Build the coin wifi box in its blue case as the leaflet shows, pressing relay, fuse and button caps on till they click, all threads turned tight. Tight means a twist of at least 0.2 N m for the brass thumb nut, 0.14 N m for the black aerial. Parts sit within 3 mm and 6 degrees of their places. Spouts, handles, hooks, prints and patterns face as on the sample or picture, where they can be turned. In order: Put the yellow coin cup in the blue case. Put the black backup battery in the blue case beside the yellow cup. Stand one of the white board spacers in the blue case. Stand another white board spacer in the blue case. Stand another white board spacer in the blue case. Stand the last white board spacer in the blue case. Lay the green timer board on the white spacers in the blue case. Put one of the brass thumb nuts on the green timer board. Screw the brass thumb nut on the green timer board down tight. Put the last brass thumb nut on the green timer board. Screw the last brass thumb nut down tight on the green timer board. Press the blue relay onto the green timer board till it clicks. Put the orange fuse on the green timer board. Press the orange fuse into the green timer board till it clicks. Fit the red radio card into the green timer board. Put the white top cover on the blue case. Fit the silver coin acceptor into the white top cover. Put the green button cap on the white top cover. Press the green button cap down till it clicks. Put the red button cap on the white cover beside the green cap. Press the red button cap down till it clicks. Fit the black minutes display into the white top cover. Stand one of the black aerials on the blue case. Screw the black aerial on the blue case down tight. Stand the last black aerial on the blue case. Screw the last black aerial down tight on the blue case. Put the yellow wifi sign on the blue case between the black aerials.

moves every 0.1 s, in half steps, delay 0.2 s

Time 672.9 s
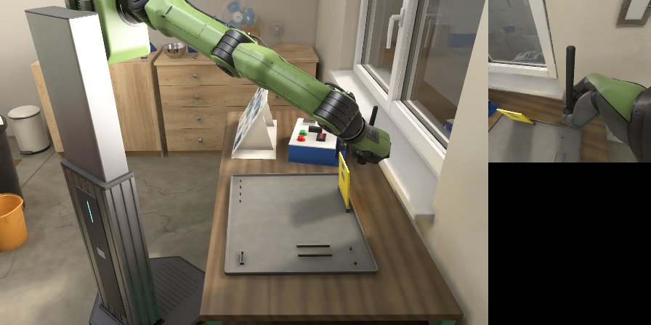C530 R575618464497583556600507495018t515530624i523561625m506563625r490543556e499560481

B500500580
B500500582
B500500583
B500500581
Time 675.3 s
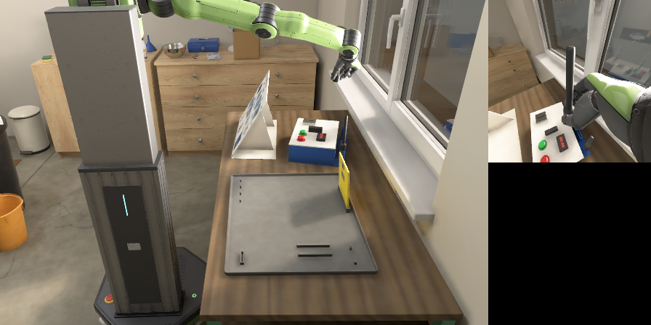C530 R589618619462583541580507560018t515529624i523561625m506563625r490543556e519560584

B560500500
B563500500
B567500500
B570500500
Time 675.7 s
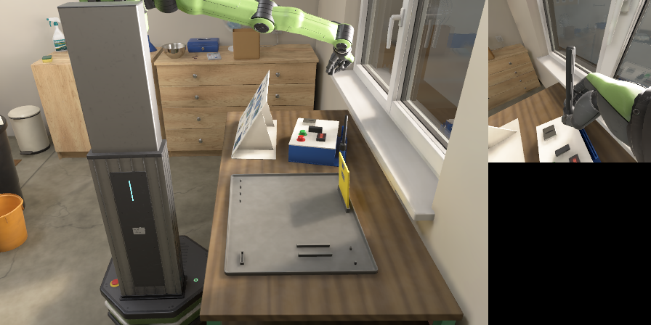C530 R588618643462583541580507560018t515529624i523561625m506563625r490543556e518560608

B572500501
B574500501
B575500500
B576500500
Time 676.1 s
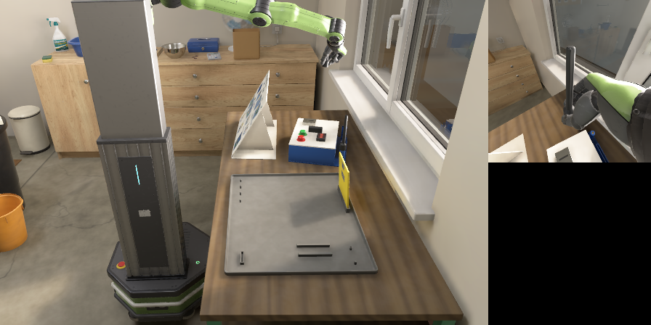C530 R587618672462583541580507560018t515529624i523561625m506563625r490543556e517560637

Rt499513496 B577500500
B577500500
B576500500
B575500500
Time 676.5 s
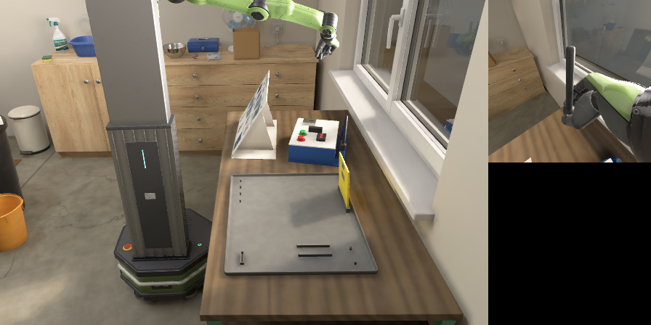C530 R586618704462583541580507560018t515529624i523561625m506563625r490543556e516560669

B574500500
Rt501514496m500492496 B571500500
B569500501
Rt502515496m500491497 B567500500
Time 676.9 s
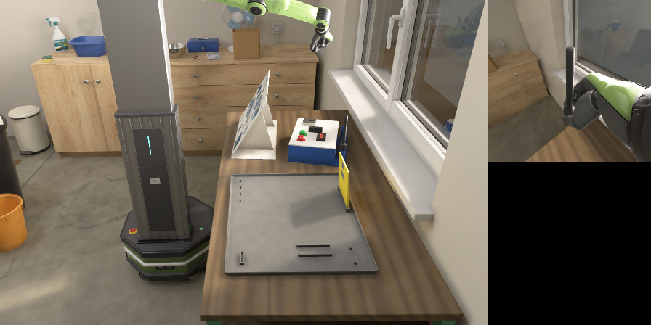C530 R585618736462583541580507560018t513529624i523561625m506564625r490543556e515560701

Ri499494498 B563500500
Rt502516496 B559500500
Ri499493498 B556500500
Rm499491496 B551500500
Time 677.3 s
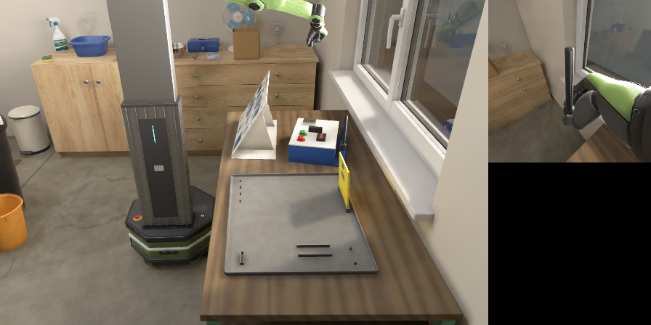C530 R584618764462583541580507560018t514530624i523561625m506564625r490543556e514560729

Rt502517495 B546500500
Rm500490496 B541500500
B536500500
B531500500
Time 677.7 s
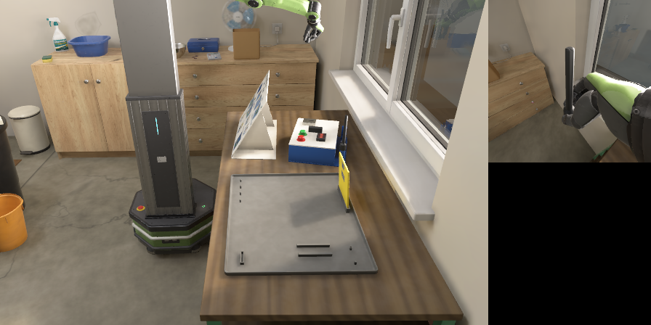C530 R583618786462583541580507560017t514530624i524561625m505564625r490543556e514560751

B525500500
Rt502518494i499492497 B519500500
B513500500
B507500500
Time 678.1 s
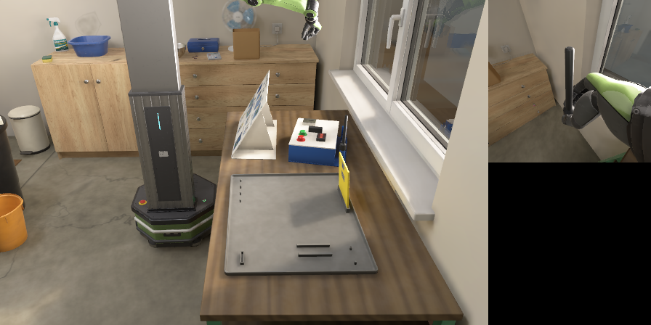C530 R583618800462583541580507560017t514530624i524561625m506564625r490543556e513560764

hold
hold
E498501
E482508
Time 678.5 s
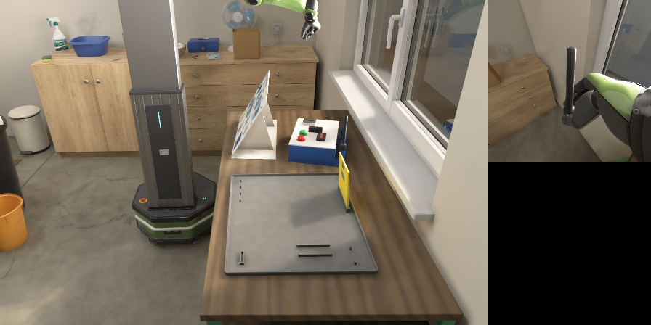C530 R583618803462583541580507560017t515530624i524560625m506564625r490543556e513560768

E453522
E418538
E391551
E378556
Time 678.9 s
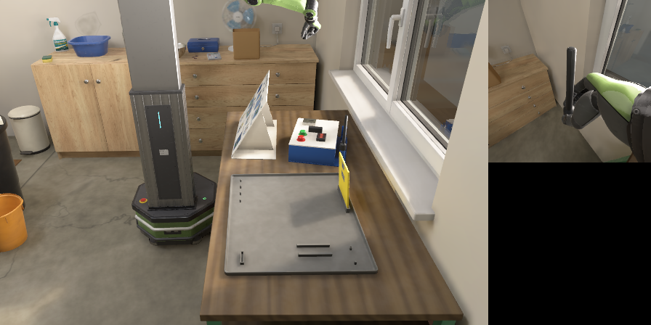C530 R583618803462583541580507560017t515530624i524560625m506564625r490543556e513560768

E384553
E408542
E443526
hold
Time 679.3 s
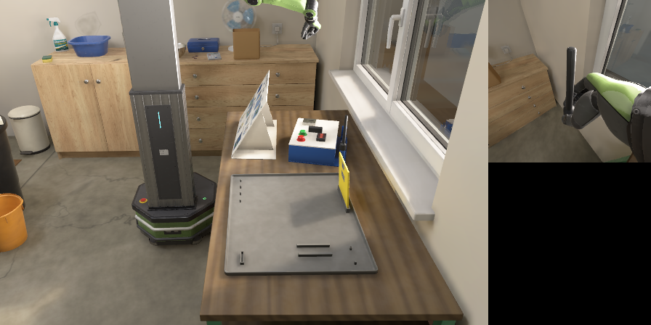C530 R583618803462583541580507560017t515530624i524560625m506564625r490543556e513560768

hold
hold
hold
hold
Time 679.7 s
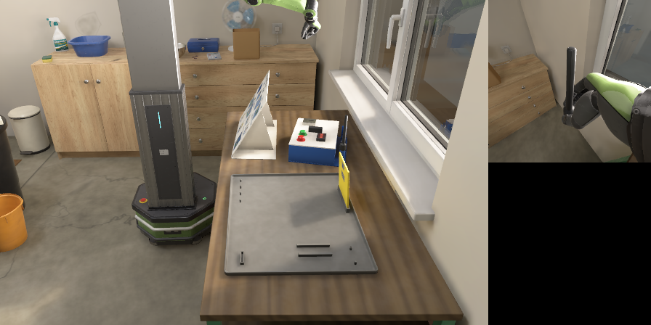C530 R583618803462583541580507560017t515530624i524560625m506564625r490543556e513560768

hold
B501500500
B503500496
B506500490
B509500482
B513500476
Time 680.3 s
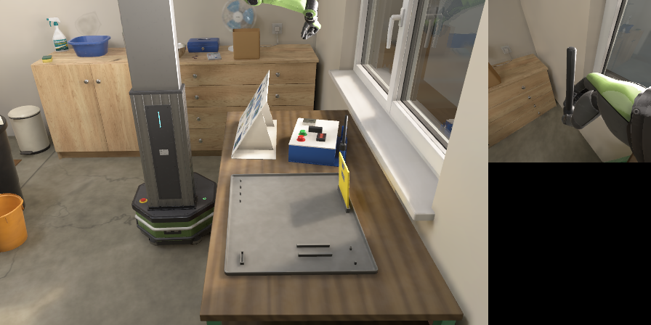C530 R583618803462583541580507560017t515530624i524560625m506564625r490543556e513560768

R500500500 B518500469
R499500497t503518495 B522499462
B525499455
B528499450
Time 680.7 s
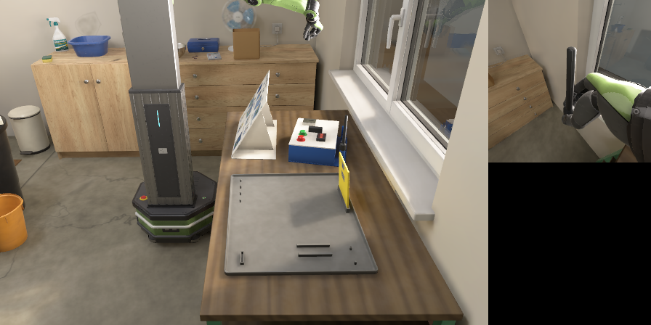C530 R586618795465583544584507554017t515530624i524560625m506564625r490543556e514560765

Rt502515495i499494498m499491496 B531498446
Rt501513496i499495499m499492497 B534498440
R500500500 B537498435
Rm500493497 B539497432
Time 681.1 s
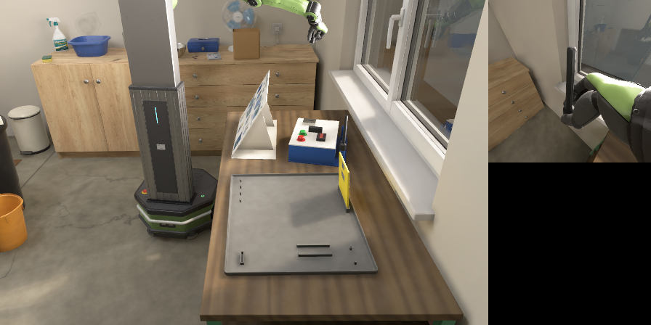C530 R590618778472583548591507542017t516530624i524561625m506563625r490543556e514560758

R500500500 B542497426
B544497423
B546497421
B547496417
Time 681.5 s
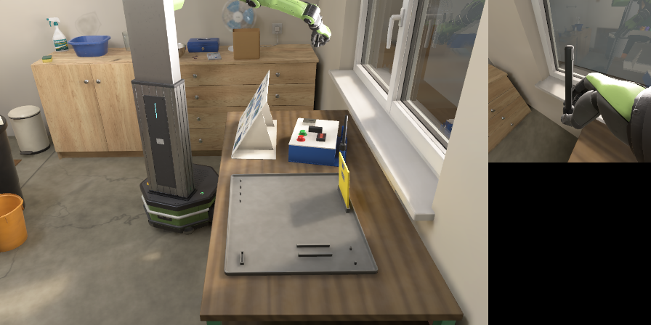C530 R592618753482583553597507523017t516529624i524561625m506563625r490543556e514560749

B548496415
R500500498 B549496414
B549496415
Rt499513496 B550496413
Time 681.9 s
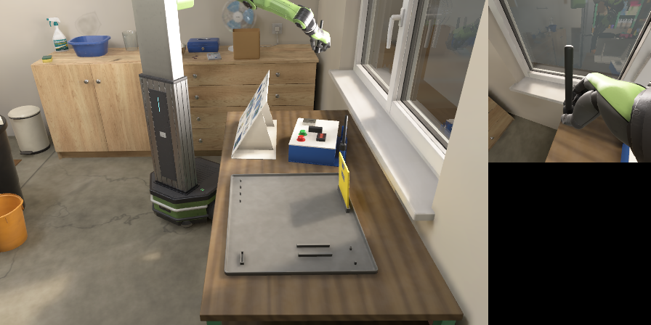C530 R587618724495583555600507499017t516529624i524561625m506563624r490543556e510560739

B549495414
B549495414
B549495416
B548496420
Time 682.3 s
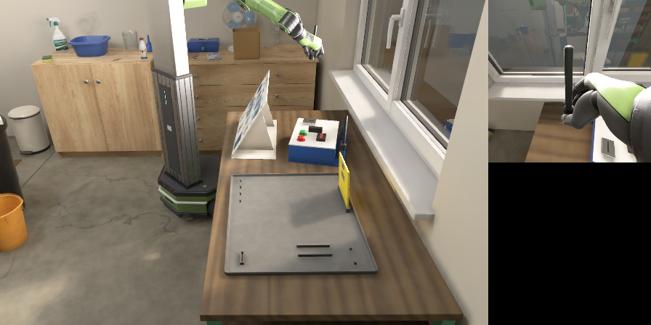C530 R575618696510583555596506473017t515529624i524561625m506563625r490543556e504560729

B546496422
B544496422
B542496425
B540496430
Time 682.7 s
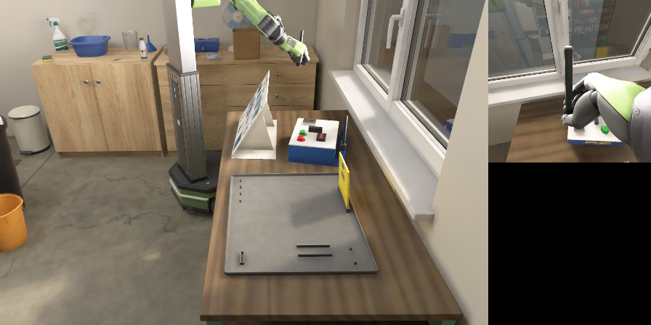C530 R557618672523583551587506451017t515529624i524561625m506563625r490543556e497560722

B538497435
R501500502 B535497441
B533497446
R501498501 B529498451
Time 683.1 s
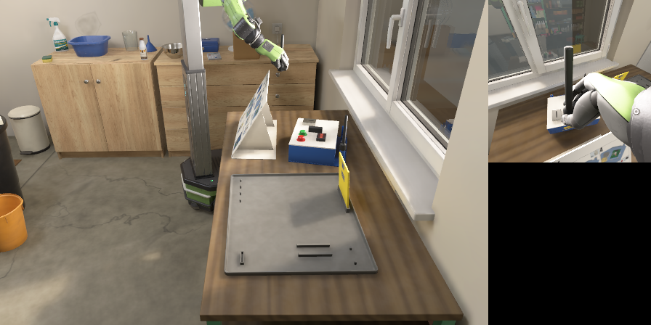C530 R536618655533583545574506433017t515529624i524561625m506563625r490543556e488560717

B526498458
B522498464
R500500500 B519498469
B515499477
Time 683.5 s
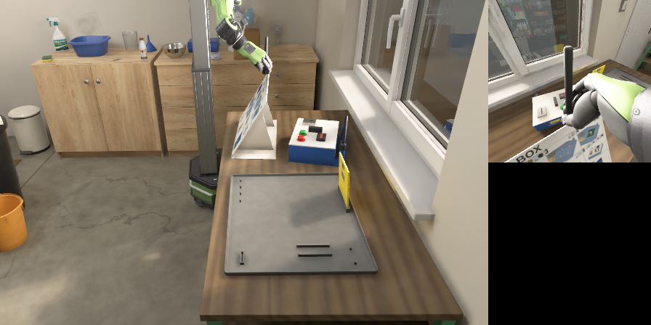C530 R520618646540583539563507423017t515529624i524561625m506563625r490543556e482560714

B511499483
R502498501 B507499488
B504499493
B506499497
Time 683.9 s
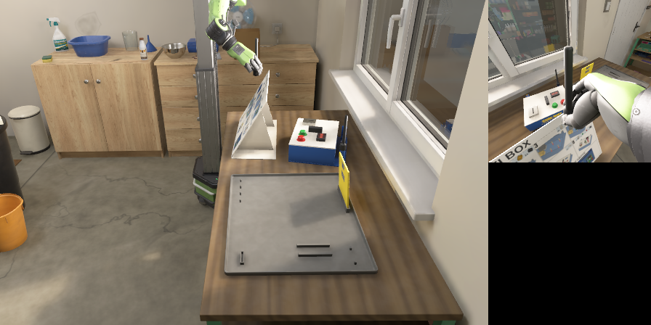C530 R512618642543583536557507418017t515529624i524561625m506563625r490543556e479560714

R499500502 B516499498
B531499499
B545499505
B555500510
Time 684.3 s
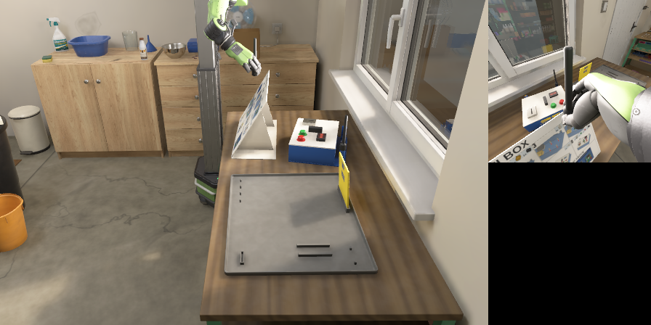C530 R510618642544583535555506417017t515529624i524561625m506563625r490543556e480560713

B561501511
B561501510
B557501508
B548501506
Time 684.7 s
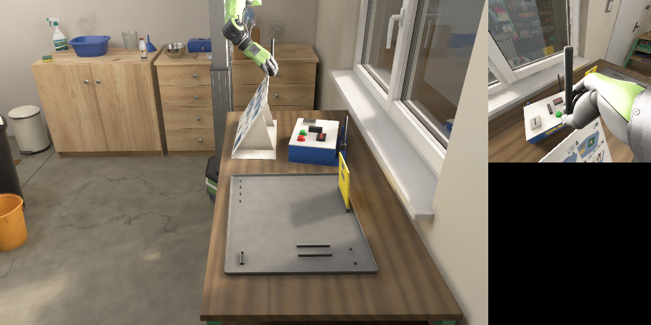C530 R532618640544583535554507416017t515529624i524561625m506563625r490543556e501560712

B536502506
B522502506
B508501507
B500501515
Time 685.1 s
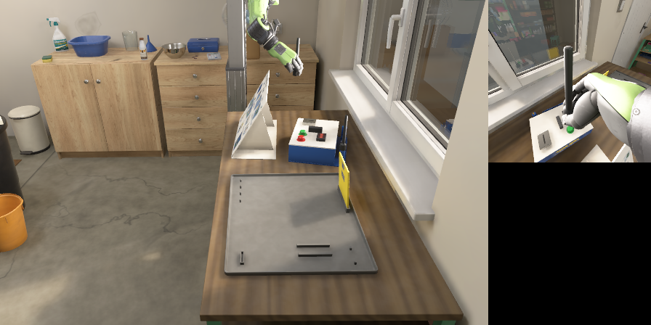C530 R554619640543583535555507417017t515529624i524561625m506563625r490543556e522560712

B498501530
R499498502 B500501547
R512500501 B500501559
R516500502 B501501562
